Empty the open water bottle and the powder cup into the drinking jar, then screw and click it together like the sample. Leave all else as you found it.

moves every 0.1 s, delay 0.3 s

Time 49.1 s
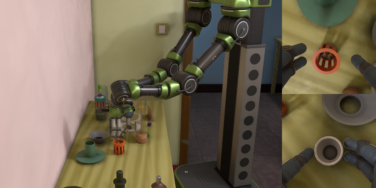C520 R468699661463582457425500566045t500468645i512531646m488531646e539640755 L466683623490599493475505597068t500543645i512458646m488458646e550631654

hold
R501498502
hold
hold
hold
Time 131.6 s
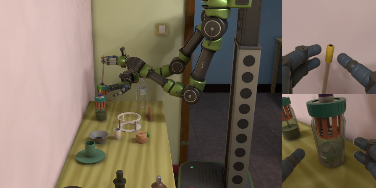C520 R450689782429521432431500572075t500454645i512545647m488546646e559653817 L445630769404498528528496596025t500522645i512480647m488479647e569663707

Lt500495500i500505500m500506500
L501499500t500495500i500505500m500506500
Lt500495500i500505500m500506500
Lt500495500i500505500m500506500
Lt500501500i500506500m500501500
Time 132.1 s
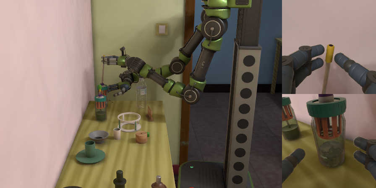C520 R450689782429521432431500572075t500454645i512545647m488546646e559653817 L445630769404498528528496596012t500516645i512486647m488486647e569663707

Lt500497499i500502499m500503499
Lt500494497i500503498m500505497
Lt500493497m500504498
Lt500493497i500504498m500505498
hold
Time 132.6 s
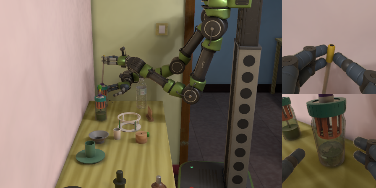C520 R450689782429521432431500572075t500454645i512545647m488546646e559653817 L445630769404498528528496596007t500514646i512490647m488490647e569663707

Lt500494498
hold
hold
L499499500500500499500
L496498501499500497500
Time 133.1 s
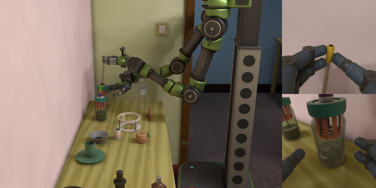C520 R450689782429521432431500572075t500454645i512545647m488546646e559653817 L445630769404498528528496596006t500512645i512489647m488490647e569663707

L492497503498500494500
L489498504498500491500
L489502503498500492500
L492508502498500494500
L496515500
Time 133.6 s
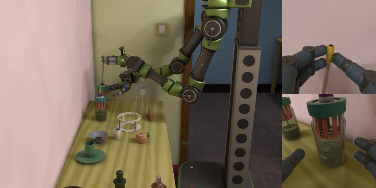C520 R450689782429521432431500572075t500454645i512545647m488546646e559653817 L444630770404501528528496596006t500512645i512489647m488490647e567663708

L499520500
L500522500500500499500
L501522500
L501521500
L502517499
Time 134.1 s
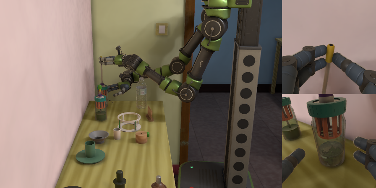C520 R451689782429521432431500572075t500454645i512545647m488546646e559653817 L440634771404508528527496596006t500512645i512489647m488490647e564662709

L501512499
hold
L501504500
hold
hold
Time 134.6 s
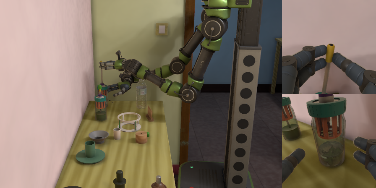C520 R450689782429521432431500572075t500454645i512545647m488546646e559653817 L440640771404509528527496596006t500512645i512489647m488490647e566662708

hold
L501506499t500491497i500507497m500508497
L501511499t500490496i500508497m500509496
L501516499
L501519500
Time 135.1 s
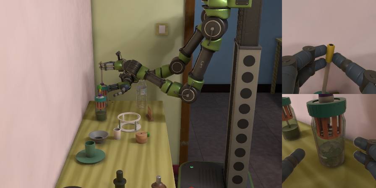C520 R450689782429521432431500572075t500454645i512545647m488546646e559653817 L440640771404509528527496596006t500512645i512489647m488490647e566662708

L502522500m500509497
L502522500
L502521499
L501518499
L501513499
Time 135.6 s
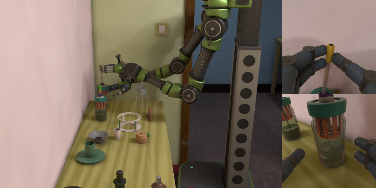C520 R450689782429521432431500572075t500454645i512545647m488546646e559653817 L440646771404509528527496596005t500512645i512490646m488490647e567663708

hold
hold
hold
hold
L501505500
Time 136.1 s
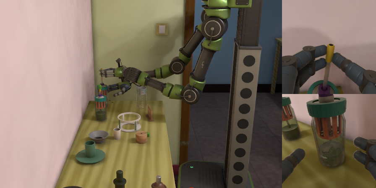C520 R450689782429521432431500572075t500454645i512545647m488546646e559653817 L440651770404509528527496596005t500512645i512490646m488490647e568663707

L501509500
L501515500
L501518500
L502520500
L502521499
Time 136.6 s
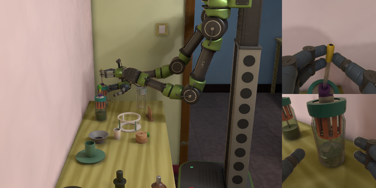C520 R450689782429521432431500572075t500454645i512545647m488546646e559653817 L440653771404509528527496596005t500512645i512490646m488490647e568663707

L502521499
L501521499
L501518499
L501515500
hold
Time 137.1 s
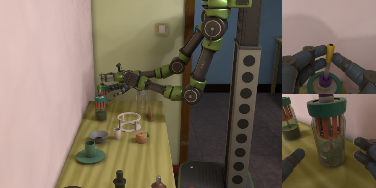C520 R450689782429521432431500572075t500454645i512545647m488546646e559653817 L440659771404509528527496596005t500512645i512490646m488490647e569663707

hold
hold
hold
hold
hold
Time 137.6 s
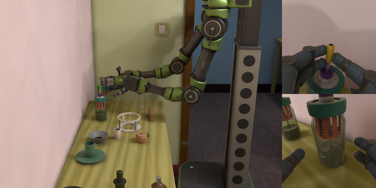C520 R450689782429521432431500572075t500454645i512545647m488546646e559653817 L440663771404509528527496596005t500512645i512490646m488490647e569664707

hold
hold
hold
hold
hold
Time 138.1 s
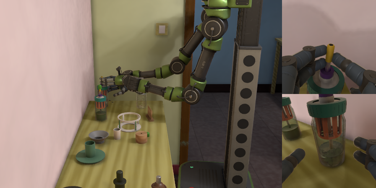C520 R450689782429521432431500572075t500454645i512545647m488546646e559653817 L440664771404509528527496596005t500512645i512490646m488490647e569664707

hold
hold
hold
Lt500493498i500506498m500506498
Lt500498499i500502499m500502499
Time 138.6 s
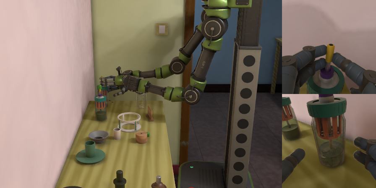C520 R450689782429521432431500572075t500454645i512545647m488546646e559653817 L440664771404509528527496596005t500512645i512490646m488490647e569664707

Lt500501500i500499500m500499500
Lt500502500i500498500m500498500
Lt500503500i500497500m500497500
Lt500503500i500496500m500497500
Lm500496500
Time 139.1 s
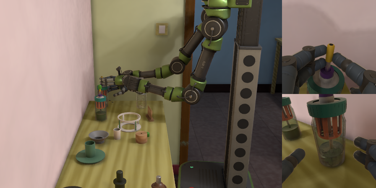C520 R450689782429521432431500572075t500454645i512545647m488546646e559653817 L440664771404509528527496596008t500513645i512488647m488489647e569664707

hold
hold
hold
hold
Lm500500499
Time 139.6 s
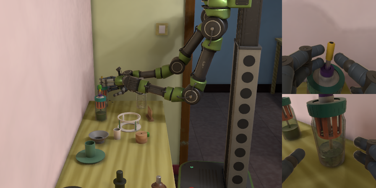C520 R450689782429521432431500572075t500454645i512545647m488546646e559653817 L440664771404509528527496596015t500517645i512484647m488485647e570664707

hold
hold
hold
hold
hold
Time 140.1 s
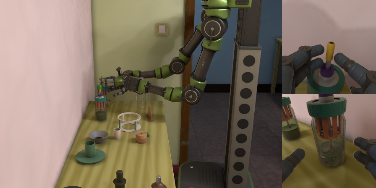C520 R450689782429521432431500572075t500454645i512545647m488546646e559653817 L440664771404509528527496596015t500517645i512484647m488484646e570664707

hold
hold
hold
L507498498
L514496495t500504500i500496500m500496500
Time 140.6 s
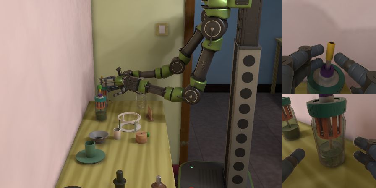C520 R450689782429521432431500572075t500454645i512545647m488546646e559653817 L440664771404509528527496596015t500517645i512484647m488484646e570664707

L525495486501498497500t500507500i500493500m500493500
L534494476503496494500
L539496464504493489500t500504500
L540498454506490485500
L538500448507488482500
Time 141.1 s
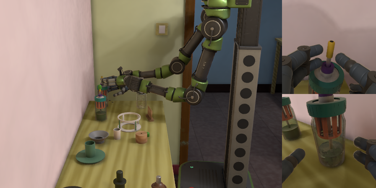C520 R450689782429521432431500572075t500454645i512545647m488546646e559653817 L445663768404511527526495596024t500521645i512480647m488480646e576665704

L537502446508487481500
L536502445508486480500
L536503445507486480500
L535503445507486480500
L534504445507486480500
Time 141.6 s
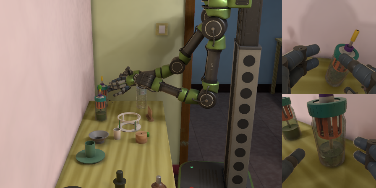C520 R450689781429521432431500572075t500454645i512545647m488546646e559653817 L459663751405527517513484598029t500524646i512477647m488477646e590667699

L532504446507486480500
L531505446506485480500
L530506447506485480500
L529507448506485480500
L527508449506485481500
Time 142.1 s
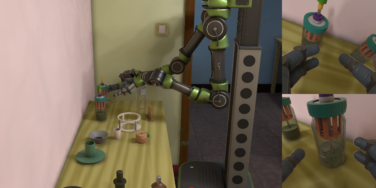C520 R450689781429521432431500572075t500454645i512545647m488546646e559653817 L472666729415552504489474596029t500524646i512477647m488477646e604666696

L526509450506486480500
L525511452506486480500
L524512454506486480500
L523513456506485480500
L522514457506485480500
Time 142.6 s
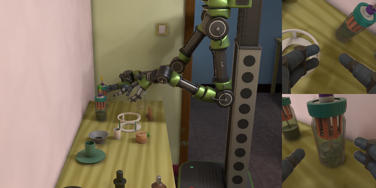C520 R450689781429521432431500572075t500454645i512545647m488546646e559653817 L484669708432573494463473589029t500524646i512477647m488477646e609665699

L520515459506485480500
L519517460506486480500
L518519462506486480500
L518520464506486480500
L517521466505486480500
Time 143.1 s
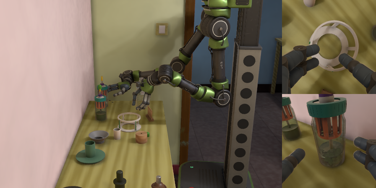C520 R450689781429521432431500572075t500454645i512545647m488546646e559653817 L494676688459591490437480575029t500524646i512477647m488477646e602666702

L516522468505487480500
L514522471505487480500
L512520474505488482500
L510516480504491486500
L507511486503494491500
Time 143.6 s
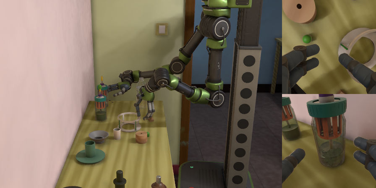C520 R450689781429521432431500572075t500454645i512545647m488546646e559653817 L501684675485599492422493562029t500524646i512477647m488477646e595666700

L505506493501497495500
hold
hold
L501500500
hold
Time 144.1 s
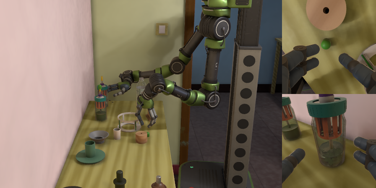C520 R450689781429521432431500572075t500454645i512545647m488546646e559653817 L505690668504600497415505552029t500524646i512477647m488477646e588667697

hold
hold
hold
L501500501
hold
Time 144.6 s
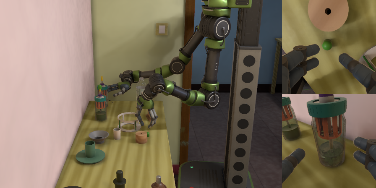C520 R450689781429521432431500572075t500454645i512545647m488546646e559653817 L505691667505600497415506552029t500524646i512477647m488477646e588666697

hold
L501503500
L501508499
L502515499
L502521499
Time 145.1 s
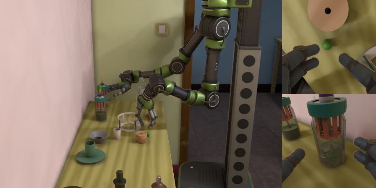C520 R450689781429521432431500572075t500454645i512545647m488546646e559653817 L505691668505600497415506552029t500524646i512477647m488477646e589667697

L502524499
L502523499
L502520500500500500500
L502515500
L501509500
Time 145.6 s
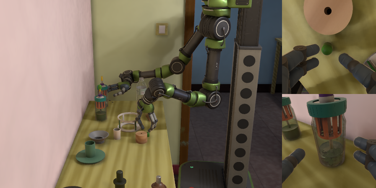C520 R450689781429521432431500572075t500454645i512545647m488546646e559653817 L505698667505600497415506552029t500524646i512477647m488477646e591667698

L501504500
hold
hold
hold
Lt500496500i500505500m500504500
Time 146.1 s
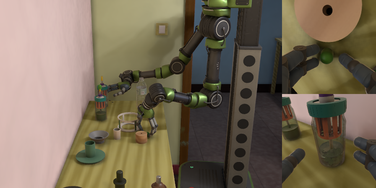C520 R450689781429521432431500572075t500454645i512545647m488546646e559653817 L505703667505600497415506552029t500524646i512477647m488477646e592667699

Lt500495500i500506500
Lt500495500m500504500
Lt500495500i500506500m500504500
Lt500495500i500506500m500504500
Lt500495500i500506500m500504500
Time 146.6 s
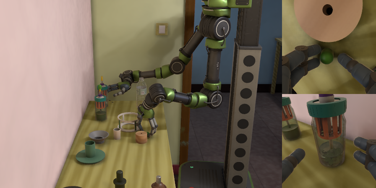C520 R450689781429521432431500572075t500454645i512545647m488546646e559653817 L505703667505600497415506552024t500521646i512480647m488480646e592667699

Lt500497500i500503500m500504500
Lt500501500i500501499m500504500
Lt500498499i500503499m500499500
Lt500495498i500505498m500501499
Lt500491497i500507498m500503499
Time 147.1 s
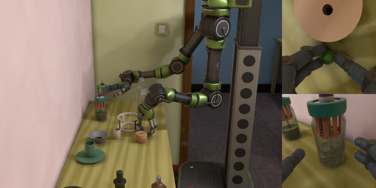C520 R450689781429521432431500572075t500454645i512545647m488546646e559653817 L505703667505600497415506552013t500516646i512486648m488485647e592667699

Lt500491497i500508497m500505498
Lm500506498
hold
hold
L501493500t500492497i500509497
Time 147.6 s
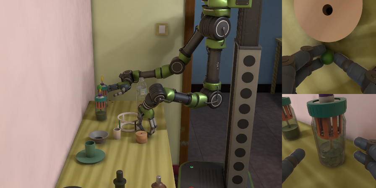C520 R450689781429521432431500572075t500454645i512545647m488546646e559653817 L505703667505600497415506552012t500514645i512486647m488485646e592667699

L500485502
L496471508500501500500
L492459516500502500500
L487451527500503500500
L482448536500504500500
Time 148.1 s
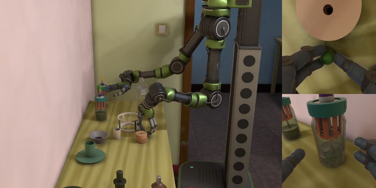C520 R450689781429521432431500572075t500454645i512545647m488546646e559653817 L506702667505600497415506552011t500514645i512487647m488486646e592667699

L477449543500505500500
L473453548500506500500
L470457551501506500500
L469461553501506500500
L467464555501506500500
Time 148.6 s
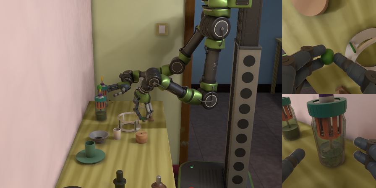C520 R450689781429521432431500572075t500454645i512545647m488546646e559653817 L500684678505600496417506555011t500514645i512487647m488486646e584666696

L466466556501507500500
L465469557500507500500
L464471557500507500500
L464473558500507500500
L463475558501507500500
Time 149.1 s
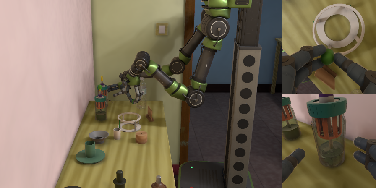C520 R450689781429521432431500572075t500454645i512545647m488546646e559653817 L485667701505600496423506563011t500514645i512487647m488486646e563662697

L463476558501506501500
L463478558501506501500
L463479559501507501500
L462481559501507501500
L461482560500507501500
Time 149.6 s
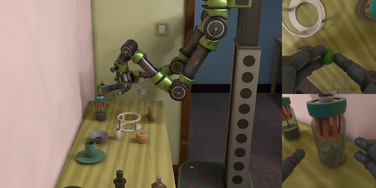C520 R450689781429521432431500572075t500454645i512545647m488546646e560653817 L470657724505600496429506570011t500514645i512487647m488486646e544654706

L461484560500507501500
L461486560500507501500
L462487559501507501500
L463489556501507501500
L467491551501507501500
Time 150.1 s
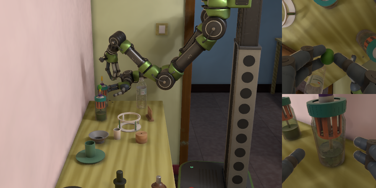C520 R450689782429521432431500572075t500454645i512545647m488546646e560653817 L454650749504600495436506577011t500514645i512487647m488486646e530641718

L474493540
L482495528500504501500
L490497516
hold
hold
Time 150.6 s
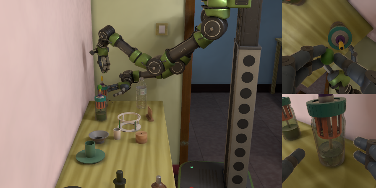C520 R450689782429521432431500572075t500454645i512545647m488546646e560653817 L440646769504600495443506582011t500514645i512487647m488486646e520626728

hold
hold
hold
hold
L501499498
